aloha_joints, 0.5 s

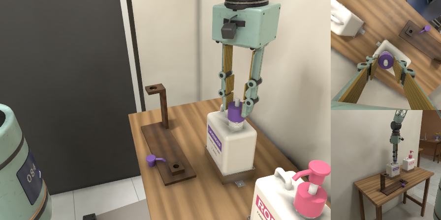R joints 6 34 116 0 31 -36, 700 -68 240, -1 0 -100, -50 87 0, 44. Torso joints 155. Camera 408 -598 578, 16 84 -51, 97 -23 -7
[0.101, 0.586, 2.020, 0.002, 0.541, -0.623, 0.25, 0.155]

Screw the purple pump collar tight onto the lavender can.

[0.102, 0.605, 2.028, 0.003, 0.513, -0.251, 0.20, 0.154]
